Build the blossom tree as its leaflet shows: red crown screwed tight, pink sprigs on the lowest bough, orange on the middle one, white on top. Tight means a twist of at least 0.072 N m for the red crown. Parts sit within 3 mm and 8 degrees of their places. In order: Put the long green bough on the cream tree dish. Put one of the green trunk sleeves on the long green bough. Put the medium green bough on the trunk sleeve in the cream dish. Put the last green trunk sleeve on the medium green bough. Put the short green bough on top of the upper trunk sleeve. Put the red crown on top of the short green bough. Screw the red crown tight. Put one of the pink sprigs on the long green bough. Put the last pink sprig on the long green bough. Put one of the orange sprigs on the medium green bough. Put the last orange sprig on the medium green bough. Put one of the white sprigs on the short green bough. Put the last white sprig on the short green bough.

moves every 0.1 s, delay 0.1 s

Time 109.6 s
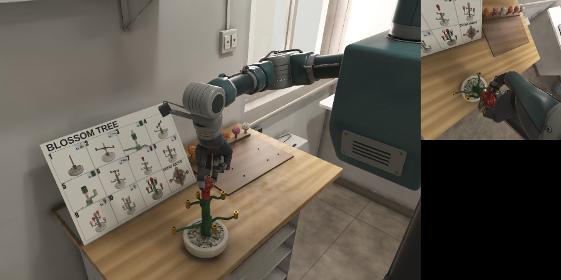C530 R500623409493588453532547583037t515520624i524572625m507573625r490541559l478541554e549570470

R500500499500488500500t501498500i500503500m500503500
R499499499500475500500t501496500i500504500m500505500r500500501l500500501
R497499498501460500500t500496500r500500502l500498503
R495499497501449500500i500503500r500500503l500499504e495482501
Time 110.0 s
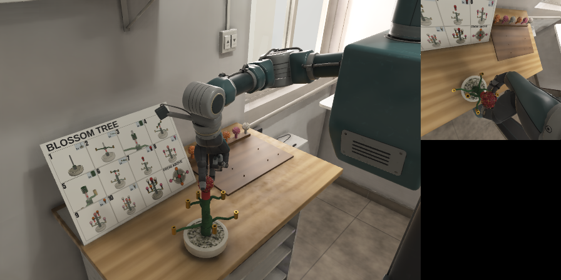C530 R500623409504588452512547587045t516517624i524576625m507577625r490541560l478541554e549569471

R495500496500443500500r500501503l501499503e496480502
R495500496500441500500r500500502l501499502e498486502
R497500495500441500500r500500502l501500501e500500500
R498500494500441500500l500500501e501504500
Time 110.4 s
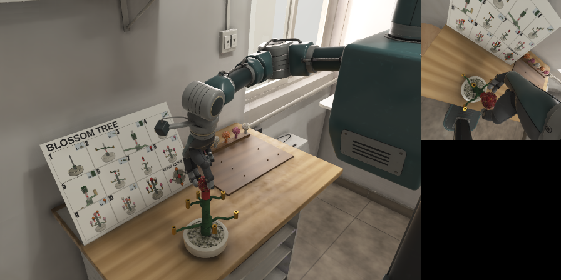C530 R499623408536588469445547569049t515515624i524578625m507579625r490541563l479539558e547562471

R499499493500441500500r500500502l500500501e502510499
R500499494501442500500e502507500
R502500493500442500500r500499501e501500501
R503500494500441500500r500499501e502502502
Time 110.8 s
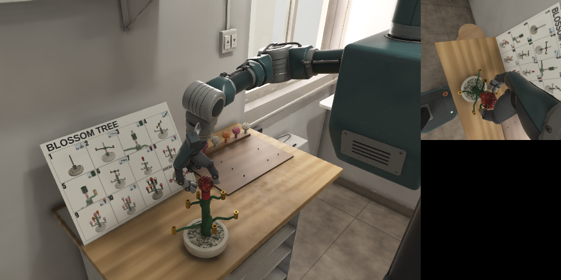C530 R499623407547588505412547506049t515515624i524578625m507579625r490541565l478539559e547565470

R504500495500441500500e503508501
R505500495500442500500
R505500496500442500500
R505500497500441500500
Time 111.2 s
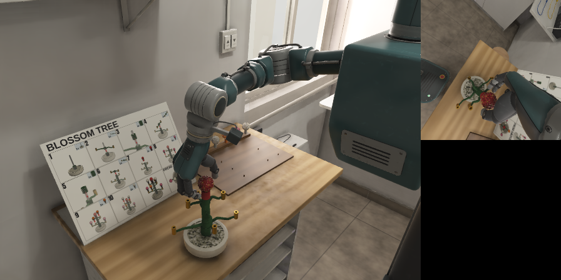C530 R499623407528588538436546439049t515515624i524578625m507579625r490540566l478539559e548566471

R506500498500441500500
R506500499500441500500
R506500500500441500500
R505500502500442500500
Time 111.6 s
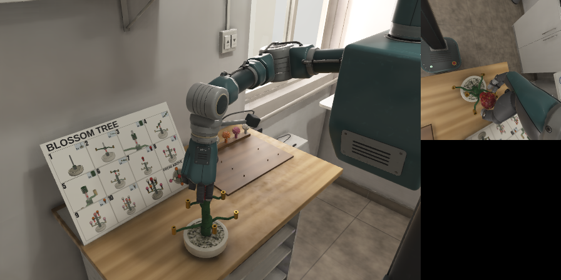C530 R500623407490589545502545411049t515515624i524578625m507579625r490540566l478539559e548564471

R505500503501442499500
R504500504501441499500e499492501
R503500504500441499500e499492501
R502500504500441500500e499492501
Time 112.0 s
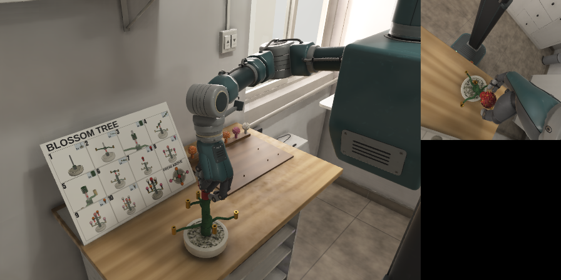C530 R501623407460589523566546441049t515515624i524578625m507579625r490540566l478539559e548562472

R501500505500441500500e498492500
R500499504501443500500
R500500503501453499500
R499500502501465500500
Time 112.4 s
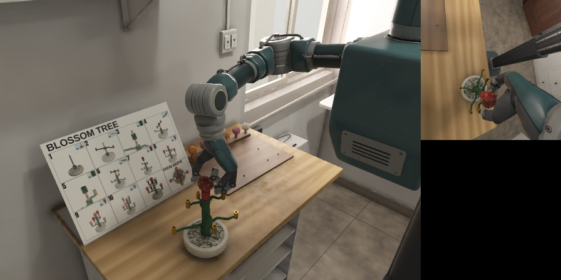C530 R501623408455588486588546507049t515515624i524578625m507579625r490540566l478539559e548559473

R499500501500480500500
hold
hold
hold
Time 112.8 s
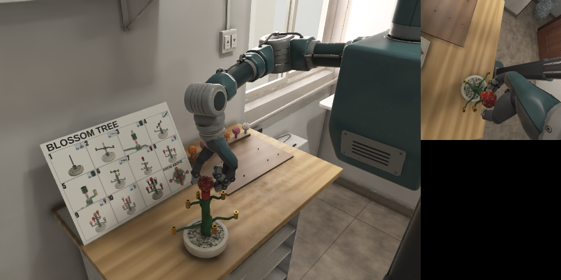C530 R500623408460588476584546528049t515515624i524578625m507579625r490540566l478539559e547558472

R500499498t500506500i500495500m500494500
Rt500511500i500489500m500489500
Rt500508500i500492501m500492500
Rt500503499i499500500m500500499r500500499l501500499
Rt500504499i499501500m499500499r500500497l501500497
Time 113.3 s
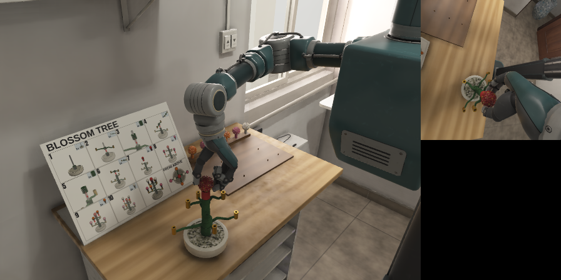C530 R500623408460588476584546528036t515521625i524572626m507572626r490540566l478539559e547558472

Rt500507499i500498499m499497499
R501499499r500500497l500500497
R501499499500499500500i500497500r500500497
Rl500501498
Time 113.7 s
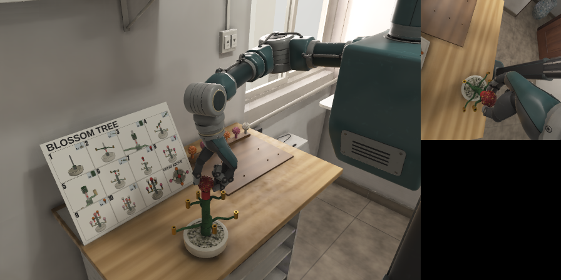C530 R500622408460588476584546528036t515522624i524572625m506572625r490540562l479539556e547558472

Rr500501498
Rl500501499
hold
R501500499500502500500r500501499
R502500498500512500500
R502500497500525500500
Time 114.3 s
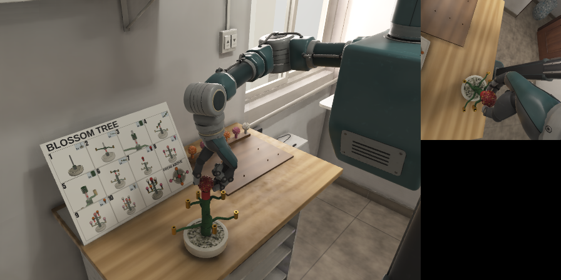C530 R500622408460588476584546528036t515522624i524572626m506572625r490541560l478540554e547558472

R502500495500540500500
R501500494500551500500e501505500
R501500493500557500500e501504500
R500500493500558500500
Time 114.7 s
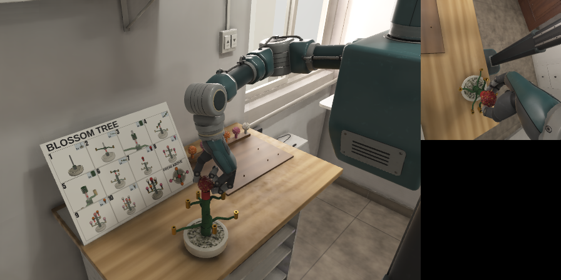C530 R500623408454589499587546483035t515521624i524572626m506572625r490542559l478540554e548560472

R499500493499559501500
R497500494499559501500
R496499494500558501500
R496500495500558500500e499503498
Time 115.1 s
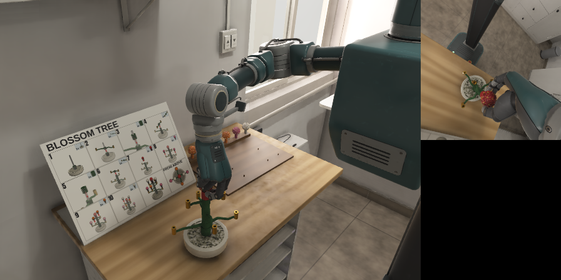C530 R500623407468589533547545424035t515521624i524571626m506572625r490542559l478540554e548562472

R495500496500558501500e500500500
R495500498500559501500
R495500499500559501500
R495500500499559501500
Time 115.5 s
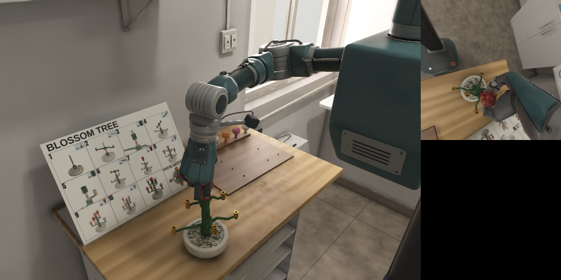C530 R500623407504588546477546414035t515521624i524571626m506572625r490542559l478540554e548563471

R495500501500558501500
R496500502500558500500
R497500503500558500500e500505498
R498500504500559500500
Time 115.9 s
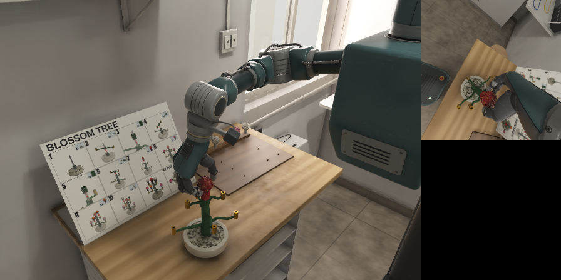C530 R499623407537588529422546458035t514521624i524571626m506572625r490542559l478540554e548566470

R498500505501559501500
R500500504501559500500
R501500504501558500500e500503499
R502500504500558500500e499498500
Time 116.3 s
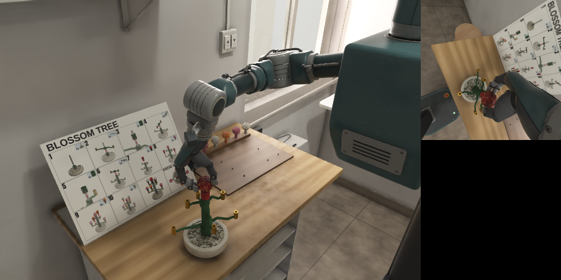C530 R499623408547588492417547529035t514521624i524571626m506572625r490542559l478540554e548570470

R503499504501558500500e498490502
R504500503500559500500e499492502
R504499502500559500500e499492502
R505500502500557499500e500498501
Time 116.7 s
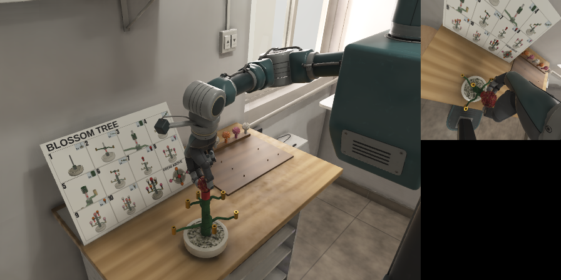C530 R499623408526588460465547581035t514521624i524571626m506572625r490542559l478540554e548568470

R505500501501547499500e499494501
R504500500501535500500e499495501
R502499499500520500500e500497501
hold
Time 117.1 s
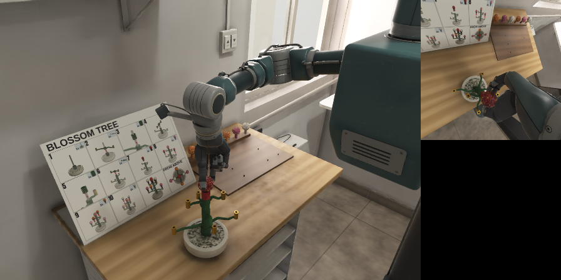C530 R500623408497588453523547585035t514521624i524572626m506572625r490542559l478540554e548566471

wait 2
Rt502504499m501498499
Rt501501500i500499500m500499500
Rt500499500i500501500m500501500
R500500499500498500500t500499500i500502500
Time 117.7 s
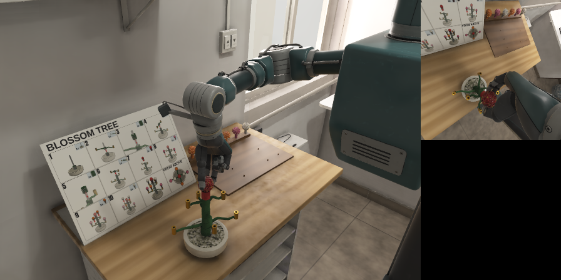C530 R500623408494588453529547583036t514521624i524572626m506573625r490542559l478540554e548566471

R499500499500488500500t500498500i500502500m500502500
R498500499501476500500t500498500i500503500m500503500
R497499499501461500500t500495500i500506500m500505500r500500501l500500501
R496500498500449500500i500505500r500499503l500499502
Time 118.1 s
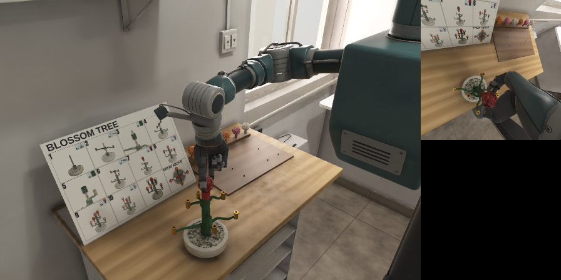C530 R499623409505588453509547588042t514519624i524575626m506576625r490542559l478540554e548565471

R495500496500443500500r500499505l501498503e498493500
R496500495501442500500t501499500l501499503e499499499
R498499494501442500500e501507499
R499499494500442500500r500500502l500500502e501507499
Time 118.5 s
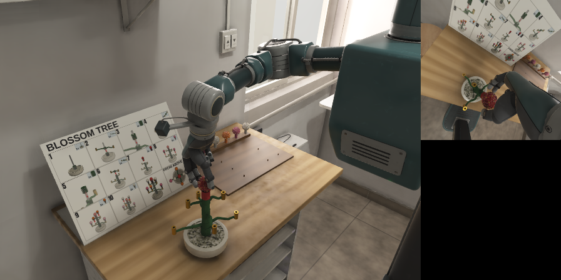C530 R499623408537588470444547568049t515515624i524579626m506579625r490541564l479539558e547562471

R500501494500442500500e501505500
R500500494501442500500e502507500
R501500494501442500500e502504501
R502500494500442500500
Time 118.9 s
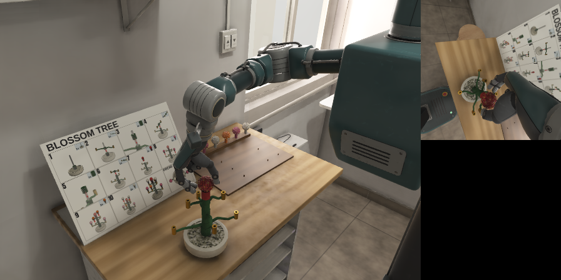C530 R499623407547588506412546505049t515515624i524579626m506579625r490540566l479539559e547564470

R503500495500442500500
R504500495500442500500e502504501
R505500496500442500500e503508501
R506500497500442499500e503505502
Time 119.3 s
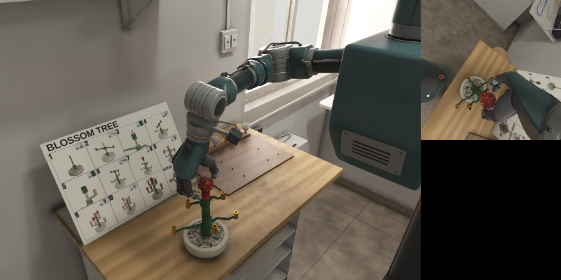C530 R499623407527589538436546439049t515515624i524579626m506579625r490540566l479539559e547564471

R506499498500442500500e502500502
R506500499500442500500
R506500500500442500500
R506500502501442500500
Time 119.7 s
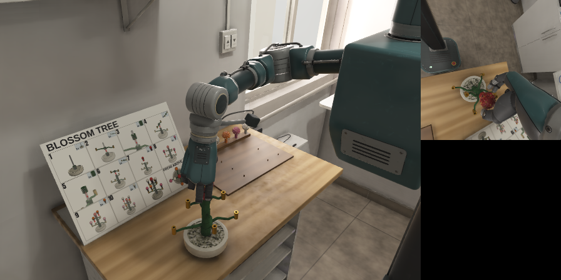C530 R500623407491589545501545411049t515515624i524579626m506579625r490540566l479539559e548565471

R505500503501442500500
R504500503501442499500
R503500504500442499500
R502500504500442499500
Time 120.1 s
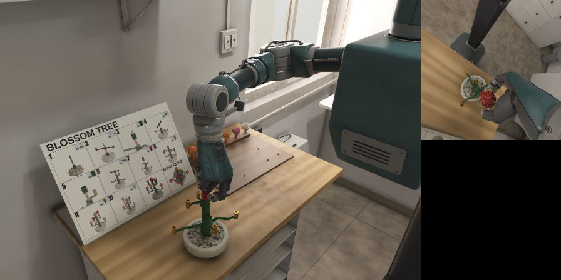C530 R500623407460589524565546440049t515515624i524579626m506579625r490540566l479539559e548563472

R501500505500442500500e498489501
R500499504501444500500
R500499503501453500500
R500500501501465499500
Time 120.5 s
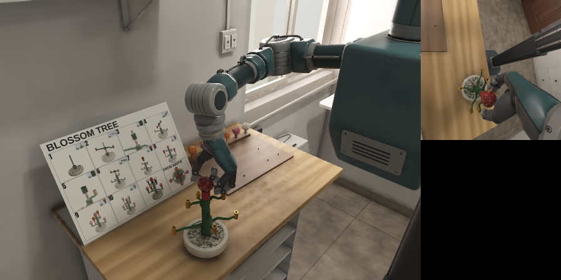C530 R500622408454588488589546504049t515515624i524579626m506579625r490540566l479539559e548560472

R500500501500480499500
hold
R500500499
hold
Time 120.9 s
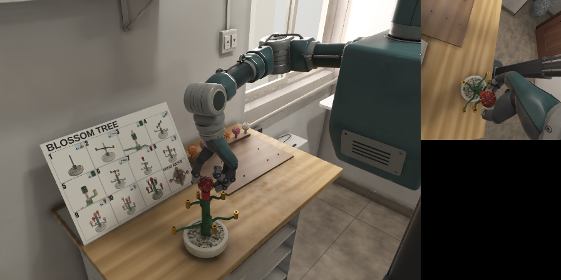C530 R501623408460588477585546525049t515515624i524579626m506579625r490540566l479539559e547559472

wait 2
R500500499t500506500i500494500m500494500
R500501499500499501500t500511500i500488500m500489500
Rt500505500i500494500m500495500
Rt500505499i500498499m500498499r500500499
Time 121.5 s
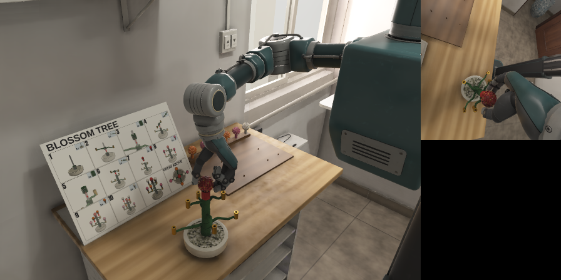C530 R500623408459588477585546525038t515520624i524573626m506573625r490540566l479539559e547559472

Rt501510498i499498499m500497499r500500497l500501498
Rt501513497i499495498m500495498l501500497
Ri499495499r500500497l501501497
Rt501512498i500494499m500494498r500500497l501501498
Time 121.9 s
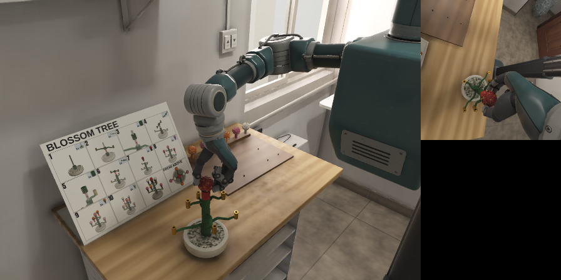C530 R500623408459588476585546526034t515522624i524572625m506572625r490541563l479539557e547559472

Rr500500497l501500498
Rr500500497l500500498
Rr500500497l500500498
hold
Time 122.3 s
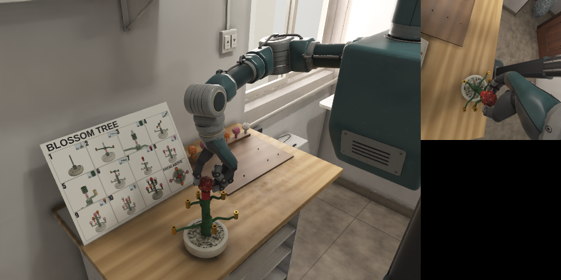C530 R500623408459588476585546526034t515522624i524571625m506571625r490540560l479540554e547559472

R501499499500507500500r500501498l500501498
R502499498500519500500
R502500497500534500500
R502500495500548500500r499501499l500501499e501505500
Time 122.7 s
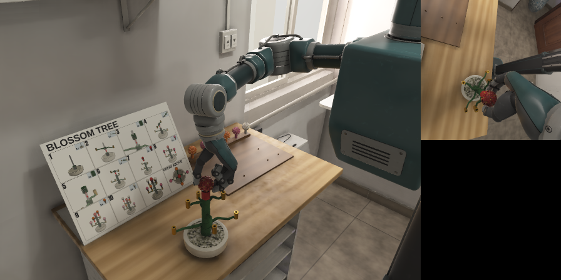C530 R500623408457588481587546516034t515522624i524571625m506571625r491541557l479541552e548560472

R501500493500558500500
R500500493500561500500
R499500493499561500500t501513497i499495499m500495499r500501499
R498500493499561500500
